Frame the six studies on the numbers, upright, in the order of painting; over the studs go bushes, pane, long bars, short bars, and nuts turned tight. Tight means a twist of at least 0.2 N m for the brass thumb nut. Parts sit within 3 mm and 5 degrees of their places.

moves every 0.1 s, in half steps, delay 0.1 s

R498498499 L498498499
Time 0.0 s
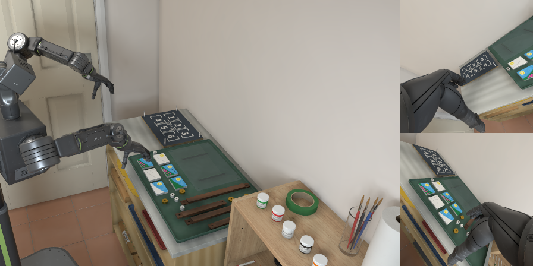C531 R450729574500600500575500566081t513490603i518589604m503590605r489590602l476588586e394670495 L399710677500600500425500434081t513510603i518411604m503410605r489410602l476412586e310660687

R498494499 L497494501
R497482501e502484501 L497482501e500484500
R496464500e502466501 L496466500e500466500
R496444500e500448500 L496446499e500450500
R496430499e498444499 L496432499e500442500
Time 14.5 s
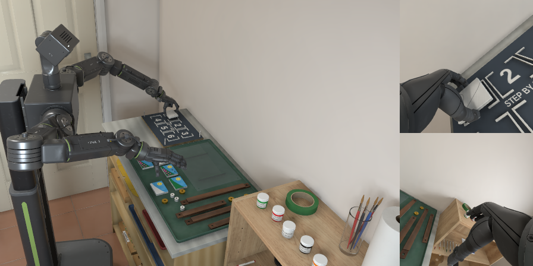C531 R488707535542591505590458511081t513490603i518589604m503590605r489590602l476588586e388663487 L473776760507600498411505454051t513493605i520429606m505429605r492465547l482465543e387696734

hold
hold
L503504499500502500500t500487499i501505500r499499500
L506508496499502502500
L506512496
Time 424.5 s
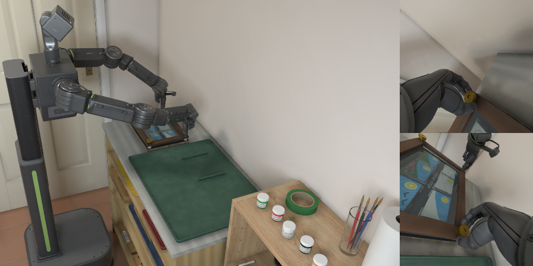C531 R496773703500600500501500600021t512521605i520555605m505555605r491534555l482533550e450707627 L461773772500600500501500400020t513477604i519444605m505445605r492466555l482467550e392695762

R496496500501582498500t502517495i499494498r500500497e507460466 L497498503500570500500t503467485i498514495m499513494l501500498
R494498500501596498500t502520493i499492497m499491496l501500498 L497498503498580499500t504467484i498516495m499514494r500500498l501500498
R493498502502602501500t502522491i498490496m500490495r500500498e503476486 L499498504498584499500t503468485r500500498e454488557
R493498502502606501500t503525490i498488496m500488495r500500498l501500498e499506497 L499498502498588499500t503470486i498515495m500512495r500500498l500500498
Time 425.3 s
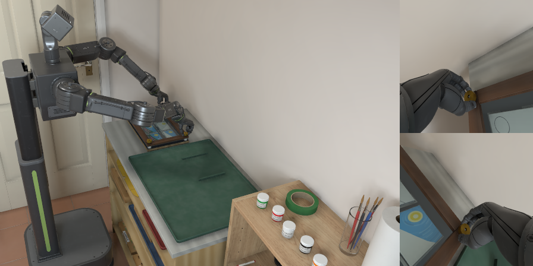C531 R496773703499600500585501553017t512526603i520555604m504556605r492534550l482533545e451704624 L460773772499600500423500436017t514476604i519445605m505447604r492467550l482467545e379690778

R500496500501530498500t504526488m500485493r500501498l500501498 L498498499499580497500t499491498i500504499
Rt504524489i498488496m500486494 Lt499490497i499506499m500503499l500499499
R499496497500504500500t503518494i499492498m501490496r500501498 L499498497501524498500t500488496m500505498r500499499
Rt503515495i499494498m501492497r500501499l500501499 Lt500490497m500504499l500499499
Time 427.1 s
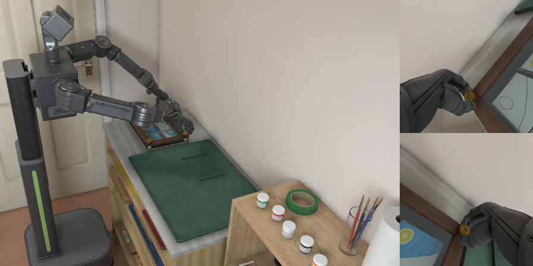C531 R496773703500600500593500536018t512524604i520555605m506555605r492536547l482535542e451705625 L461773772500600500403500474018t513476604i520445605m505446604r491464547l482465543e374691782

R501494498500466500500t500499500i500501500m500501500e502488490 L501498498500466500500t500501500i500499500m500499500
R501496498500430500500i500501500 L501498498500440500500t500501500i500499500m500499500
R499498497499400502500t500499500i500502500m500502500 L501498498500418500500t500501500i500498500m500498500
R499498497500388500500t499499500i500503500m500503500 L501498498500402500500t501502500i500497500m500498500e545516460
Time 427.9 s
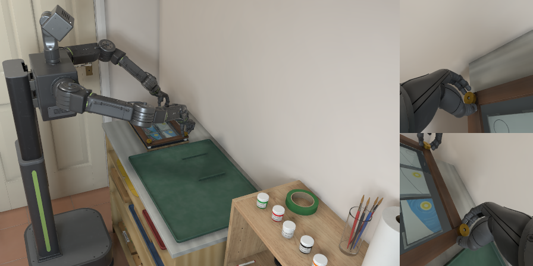C531 R497772703500600500545501589028t512520604i520560605m506561605r492536547l482535542e451704621 L461773772500600499446499416030t513482605i520439605m505440605r492466549l481465544e384695773

Rm500499500r500498507l500499503 Lr500500502l501502504
Rl501499505 Lr500499503l500500502
Rr500500503 L498498499500496500500l500500501
Rr500500502l501499503 Lr500500502l500500501
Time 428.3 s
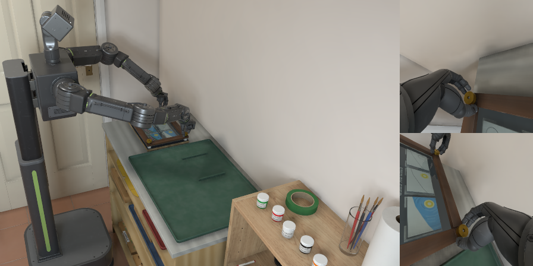C531 R496772703500600500541500591030t512518604i520561605m506561605r492534553l482533547e451704621 L461773772500600500463500407031t513483605i520439605m505440605r492465553l482467548e386696771

Rr500500502 Ll501501502
Rl500500501 Lr500501501l500500501
Rl500500501 Ll500500501
Lr500500501
R496500500 Lr500500501
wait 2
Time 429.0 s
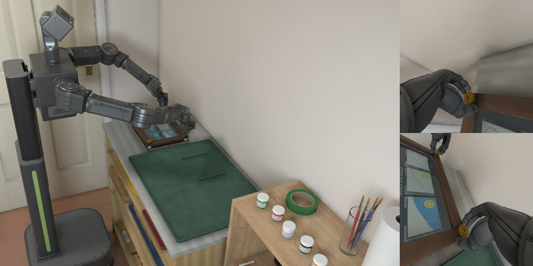C531 R496773703500600500541500591030t512518604i520561605m506561605r492534555l482533550e451704621 L461773772500600500463500407031t513483605i520439605m505440605r492466555l482467550e386696771

hold
R496498500500504500500t500502500i500498500m500497500 L496498500500504500500t500497500i500502500m500502500
R496498500500508500500t500505500i500496500m500495500 L496498500500508500500t500494500i500505500m500504500
R498498499500514500500m500495500 L497498501500514500500
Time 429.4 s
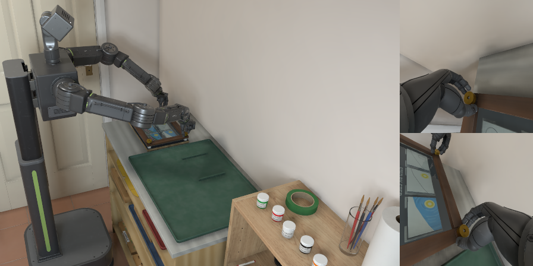C531 R496773703500600500542500591026t512520604i520559605m505558605r492534555l482533550e451704621 L461772772500600500462500407027t513480605i520441605m505441605r492466556l482467550e385696771

R498498499500518500500t500504500i500496500m500496500 L498498499500518500500t500495500i500505500m500504500
R498498499500528500500t501501500i500501500m500499500 L497498501500528500500t500496499i500501500m500501500e491492512
R496498499498540499500t501511497i499497499m500495498r500500499l500500499 L497500501500540500500t501485495i499505498m500505498r500500498l501500499
R496500500498564499500t502520494i499493498m499491496r500500497l500500498e503486514 L497500501500566500500t503473489i498511496m499510495l501500498
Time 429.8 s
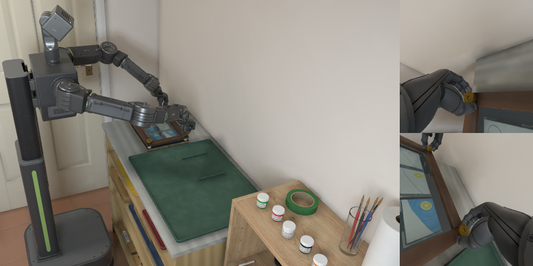C531 R496773703499600500554500584021t512522604i520557605m506556605r492534555l482533550e451702621 L461773772500600500450500413020t513478605i520445605m505445605r492466555l482467550e384695773

R496498500498586499500t503524491i499489497m499488495 L497498501500592500500t504467485i498514495m499513494r500500497
R497498501501604498500m499487494l501500498 L497498501500612500500t503468485l501500498
R497498501501610498500t503525489i498488496m500485493r500500498l501501498 L497498501498618499500t503468485i499516494m500513495r500500498l501500498e455482539
R497496501501608496500t504527487i498487495m500484492r500500498 L498498499498616499500m500512495r500500498e465492529
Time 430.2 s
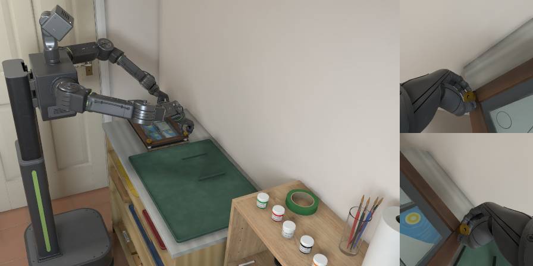C531 R496773703499600499587501549017t512525604i520555605m505556605r492534552l483533547e451702624 L461773772499600500413499451017t514475604i520445605m505447604r492466552l483467547e376693780

R498496499501602498500t504529486i498486495m499483492r500500498l500500498e496516565 L498498499499608497500r500500498l500500498
R496498499501594498500t504529487r500500498l500500498 L498498499499600497500t502472488i497514496m500511496r500500498l500500498e477518515
R496496499500588500500t504528487i498488496r500500498e493500574 L498496499500594496500t501475490i497513496m500510496r500500498
R496496499500570500500t504526489i498489497m500487494r500500498l500500498e494492566 L499498497500576496500t501478492i498512497m500509497r500500498l500500498
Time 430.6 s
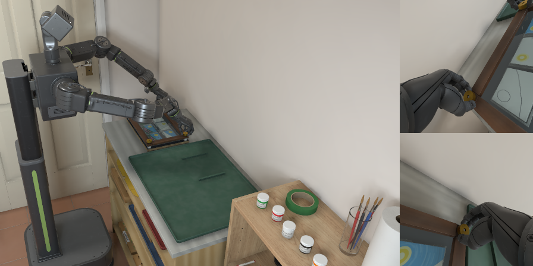C531 R496773703500600500600500498016t511525604i520554604m504554604r492534550l482533545e451704633 L461773772498600500400498505017t514475604i520445605m505446604r492466550l483467545e372693783

R497496497500546500500t504523491i498490497m501489495r499501498l500501499 L499498497500550496500t500480493i499510497m500507497r500499498
Rt504520492i498490497l500501499 Lt500482494m500506498l500499499
Rt504518493i498491497m501490496 Lt499485495i499507498m500505498
Rt504517494i498492497r500501499l500501499 Lt499486496m500504499r500499499
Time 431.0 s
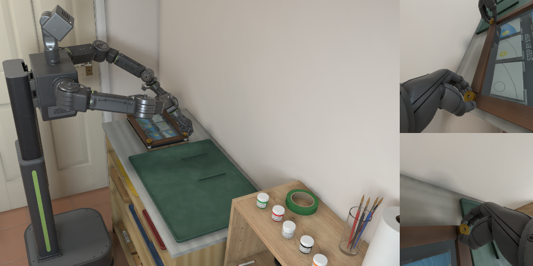C531 R496773703500600500598500479017t512525604i521555605m505555605r491535548l482534543e450703639 L461773772500600500403500526018t514476604i520445605m505446604r492465548l482466544e371698784

Rt503516494m500491496 Ll500499499
Rt503516495i498492498r500501499 Lt499482494i499509497m500506498
Rt503518494i498491498m500490496 Lt499480493i499510497m500507497r499499499
Rt503523491i497488497m500487495r500501500 Lt500479492
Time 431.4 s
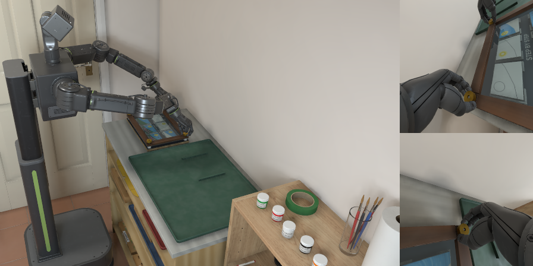C531 R496773703500600500598500478017t512525604i521555605m505555605r492536547l482535543e450703639 L461773772500600500404500526018t514476604i520445605m505446604r492465547l482465543e371698784

Rt503524490i497488495m500487494 Lt500477492i498511497m500508497
R499496497t503522491i498488496m500488495 L498498495t500475491i498512496m499509497
Rt503521492i498489496 Li498513496
Lt500477492i498512496
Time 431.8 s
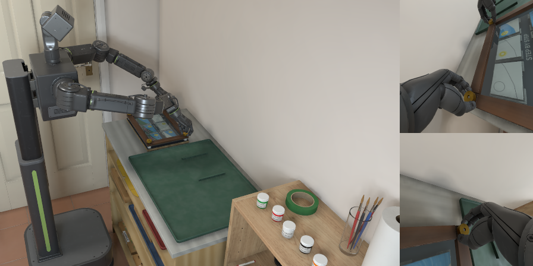C531 R496773703500600500598500478017t512525604i520555605m505555605r492536547l482535543e450703639 L461773772500600500403500526017t513476604i520445605m505446604r491464547l482465543e371698784

Lt500480493i499510497m500507497
Lt500484495i499508498m501506498
Rt503520492m500489495 Lt500486496i499507498m501504499
R499496497500498500500t502515495i498492498m500492497 L500498496500498500500t500490497i499505499m500503499
R499496497500484500500t501505499i499497499m500497499 L500498496500484500500t500496499i500502499m499501499
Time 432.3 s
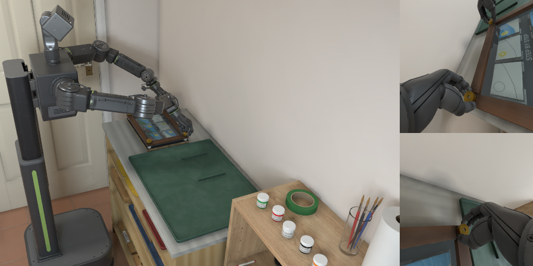C531 R496773703500600500598500479017t512525604i520555605m505555605r492536547l482535543e450703639 L461773772500600500403500526018t513477604i520445605m505446605r491464547l482465543e371698784

R501496498500468500500t500499500i500501500m500501500 L500498496502468501500t500500499i500499500m499500500
R501496498500446500500t500499500i500501500m500501500 L499498497502446501500t500501500m500499500
R501496498501432498500t500499500i500502500m500502500e507486453 L499498497500428500500i500498500m500498500
R499498497501420498500t500499500i500503500m500502500 L499498497500416500500t501501500i500497500m500497500
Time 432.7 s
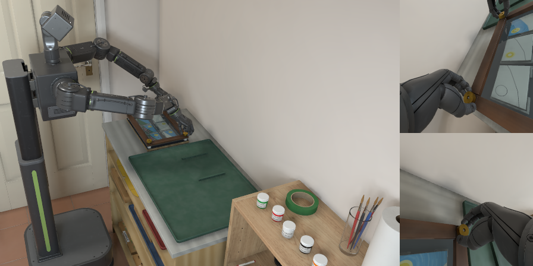C531 R496772703500600500600500502022t513522604i520557605m505556605r492536547l482535543e451702634 L461773772499600500400499503022t512479604i520444605m505445605r491464547l482465543e373692783

R497498497502404501500t499498499i500503500m500504500 L499498497500398500500t501504500i500495500m500495500r500501501l500500501
R497498497502390501500t499498499i500501500m500503500 L500496500501380498500t500504500m500495500l501502502
R496498499502382501500t499498499e502482451 L500496500501372496500t500502500m501497500r500501505l500501504
R498498499502384501500t500498500r500498502l500499503 L500496500501374496500r500501504l500501503
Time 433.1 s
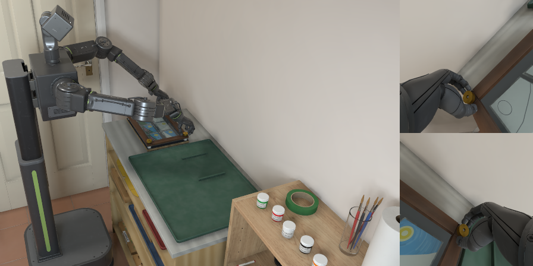C531 R496773703499600499584501554027t512520603i520559605m505560605r492536547l482535543e452700624 L461773772499600499415499447030t513482604i520439605m505439605r491465549l482467545e377693779

R500498500503390499500t500498501i500501501r500497503 L498496499503380499500e559524441
R503494499503398499500r500498505l500498505 L498498499503388499500r500502503l500500503
R502494501505418498500i500501500l500499503 L496498499502410501500
R499496502505448498500r500500503l500500502 L494500498502442501500r500501502
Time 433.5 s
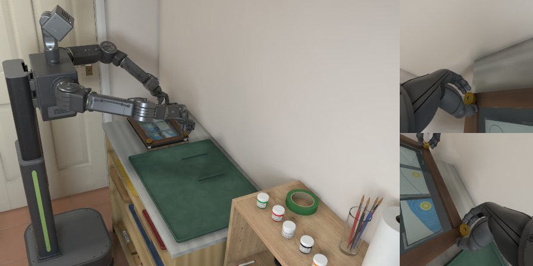C531 R496773702499600498547502588030t512518604i520560606m505560605r492534551l482533547e452699622 L461773772500600500456500410030t513482604i520439605m505439605r491467553l481467548e384695773

R497498501503474499500i500501500l501500501 Ll501500501
R496498500r500500502l501500501 Lr500499501l501500501
Rl500500501
Rr500500502l500500502 Lr500499501
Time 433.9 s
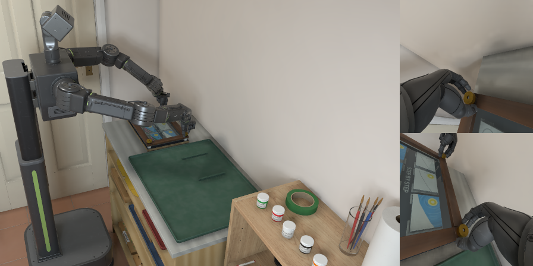C531 R496773703500600500532500595031t512517604i520561605m505560605r492534554l482533548e451703622 L461773772500600500473500404030t513482604i520439605m505439605r491467554l482467549e387697769

L498498499
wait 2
R496498500 L497498501
L499498502
hold
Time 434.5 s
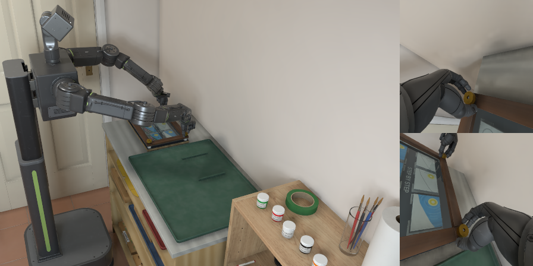C531 R496773703500600500532500595031t512517604i520561605m505560605r492534555l482533550e451703622 L461773772500600500473500404030t513482604i520439605m505439605r491466555l482467550e387697769

hold
R497498501
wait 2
R496500500500502500500t501503500i500497500m500497500 L496498500498502499500t500497500i500502500m500502500
Rt501505500i500494500m500495500 L496498500498504499500t500495500i500504500m500504500
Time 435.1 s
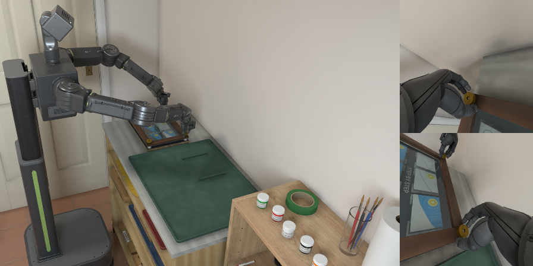C531 R496773703500600500532500595030t512517604i520561605m505560605r492534555l482533550e451703623 L461773772500600500473500404030t513482604i520439605m505439605r491466555l482467550e388697769

Li500504500
R498498499500502500500t500504500i500494500m500495500 Lt500496500i500504500m500504500
Rt500499500i500494500m500495500 Lt500501500i500504500m500504500
Rt500501500i500498500m500499500 L497498501500506500500i500504500m500504500
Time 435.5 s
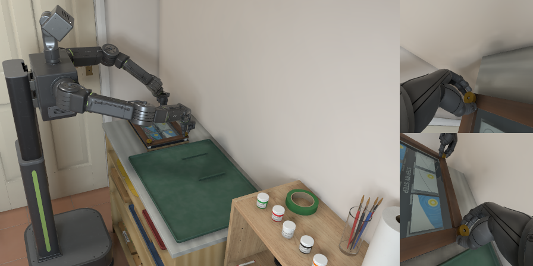C531 R496773703500600500533500594021t513521605i521554606m505555606r492534555l482533550e451703623 L461772772500600500471500404022t513479605i520445605m505444605r491466555l482467550e387697769

Rt501511497i499495498m500496498r500500499l500500499 L497498501500526500500i500505500m500504500e491490512
Rt502522493i498491496m500492496r500500498l500500498 L498498499500552500500t500498500i500501500m500499500
Rt502525491i498489496m500490495r500500497l501500498 L496498499500572500500t501489498i499503499m500503499r500500499
Rl501500498 L496498499500582500500t501482495i499507497m500506497r500500497l500500498
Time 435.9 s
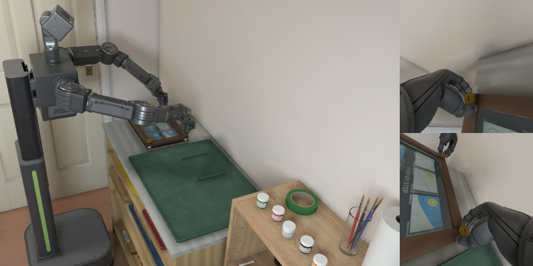C531 R496773703499600500533500594018t513523604i520554605m505554605r492534553l482533549e451702623 L461772772500600500452500412021t513479605i520446605m505445605r491466555l482467550e384695773

Ri498488496m500490496r500500498l501500498 L496498499501586498500t501478493i498510497m499511496e461486541
R497496501i498487496m500489496r500500498 L497498501501588498500t500477492i499511496m499511495
Rt503524491r500500498l500500498 L498498499501588498500t500475491i498512496m499512495r500500498l501500498
L497498501500588500500t499475490i498512495r500500498
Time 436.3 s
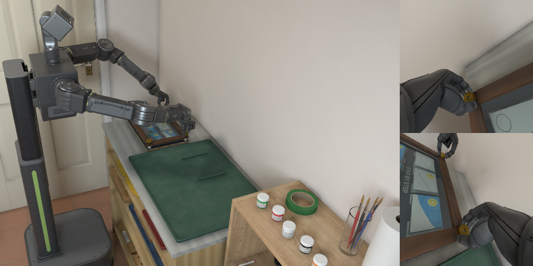C531 R496773703500600500533500594017t513523604i521553605m505553605r492533551l483533546e451703623 L461773772500600500417500444016t516476604i520448605m504447604r492467552l482467547e377693779

Rt503525491m499489495r500500498l500500498 L497498501498586499500r500500498l501499498e480490518
Rt503525490r500500498 L497498501498586499500t497475490r500500498l500500498e482498514
Rt503526490l500501498 L497498501498586499500
Rt503527489i496487495m500488494r500501499 L499498502499582497500t496476490i499513495r500499498l500500498
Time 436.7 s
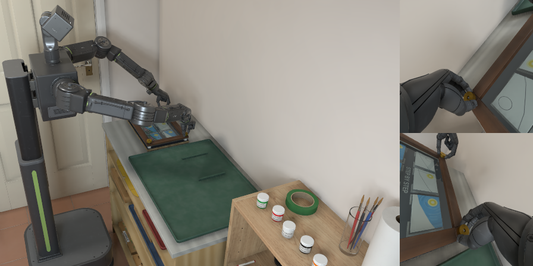C531 R496773703499600500533500594017t513524604i521553605m504553605r492533549l482533544e451703623 L461773772498600500401498488016t517475604i519447605m504447604r492467550l482466545e374692782

L499496502500560496500
L499496502500536496500t495476490
Rt504527489i498486495m500489495r499501499l500501499
Lt493476490r500499499l500499499
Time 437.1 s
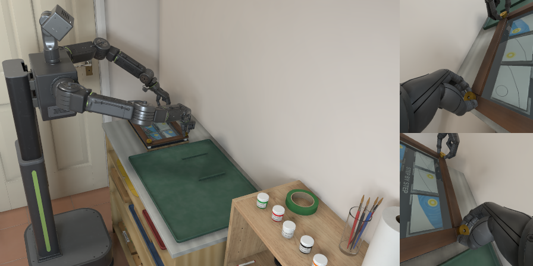C531 R496773703500600500533500594017t513523604i520553605m505553605r492534548l482534543e451702623 L461773772500600500401500514016t517476604i519447605m504448604r492466548l482466544e372695783

hold
hold
Rm500488495r500501499 Lt492476490i499513496r500499499
hold
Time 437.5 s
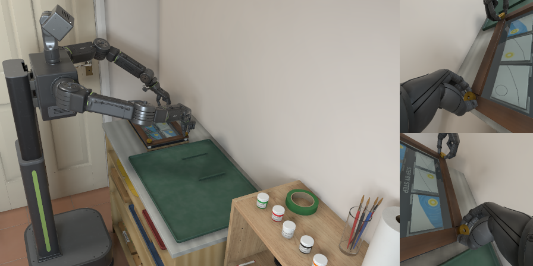C531 R496773703500600500533500594017t513524604i521553605m505553605r491535547l482535543e451702623 L461773772500600500401500514016t516476604i519447605m504448605r492465547l482465543e372695783

L496498499500510500500
L496498499500526500500t492476490m501512494
L496498499500534500500
hold
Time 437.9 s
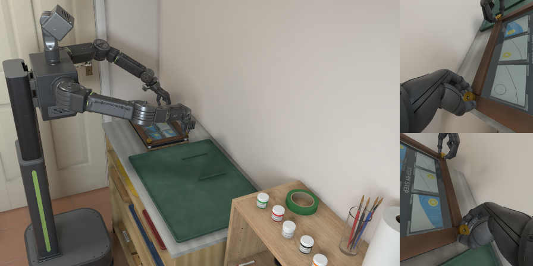C531 R496773703500600500533500594017t513524604i521553605m505553605r491536547l482535543e451702623 L462773772500600500403500523016t514475604i520447605m505446605r492464547l482465543e371698783

hold
hold
Rt503522492i497488496m500490496r500501500
Rt502518494i497489496m500492496 L495498496500502500500
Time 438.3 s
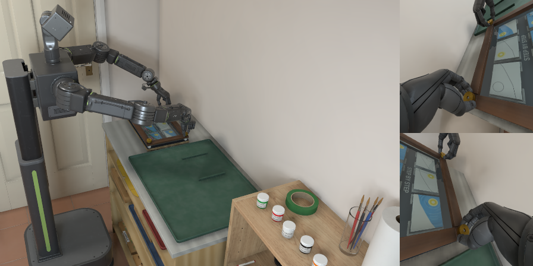C531 R496773703500600500533500594017t513524604i521553605m505553605r491536547l482535543e451702623 L461773772500600500404500529016t514475604i520448605m505446605r492464547l482465543e371699783

Lt493477490i498512496
Ri498489496 L497498497500504500500
Rm500492497 L497498497500518500500
L496496499500532500500
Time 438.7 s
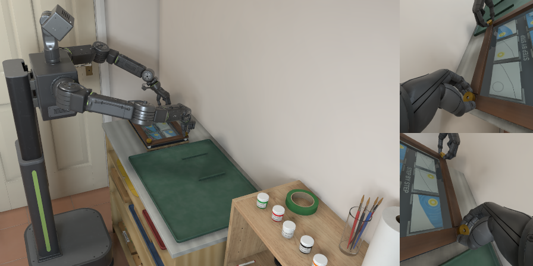C531 R496773703500600500533500594017t513524604i520554605m505553605r492536547l482535543e451702623 L461773772500600500405500531016t513476604i521448605m505446605r492464547l482465543e371700783

L496496499500532500500
hold
hold
hold
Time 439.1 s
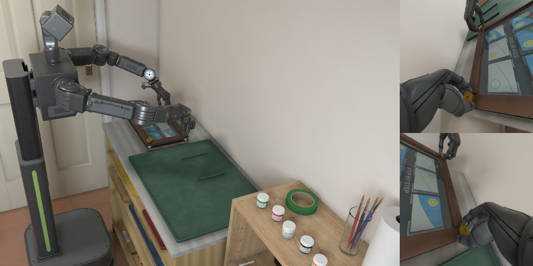C531 R496773703500600500533500594017t513524604i520554605m504554605r492536547l482535543e451702623 L461773772500600499410500543016t511476604i521449605m505446605r492464547l482465543e371703782

Lt497477491i498510496
hold
L496498499500512500500
L496498499500528500500
L496498499500534500500
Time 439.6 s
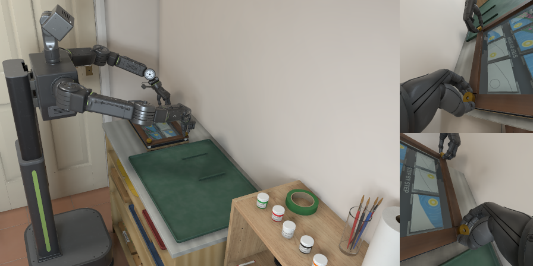C531 R496773703500600500533500594017t513524604i520554605m504554605r492536547l482535543e451702623 L461773772500600499411500546016t511476604i521449605m505446605r492464547l482465543e371704782

L497496497500528500500
Rt502521493i497487496m500490496
Rt502519494i498489496m500491496
Lt497476490i497510496
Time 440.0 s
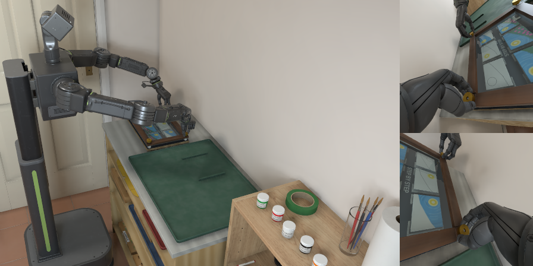C531 R496773703500600500533500594017t513524604i520554605m504553605r492536547l482535543e451702623 L461773772500600499418500558016t512476604i521449605m505446605r492464547l482465543e373706780

hold
hold
hold
L494496498
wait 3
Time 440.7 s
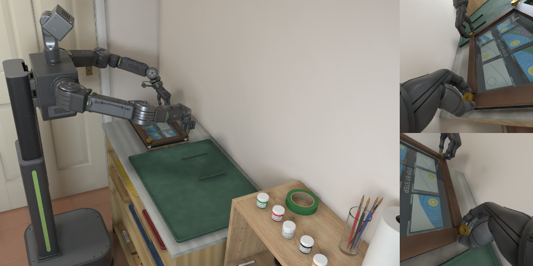C531 R496773703500600500533500594017t513523604i521553605m504553605r492536547l482535543e451702623 L461773772500600499418500558016t512476604i519448605m505446605r492464547l482465543e373706780

L496496499502486501500
R496496499501504498500 L496496499502472501500
R497498497501526498500 L496496500502458501500e488472515
R499498497501552498500 L496496500501456498500
R497500497500572500500 L496496500501468498500
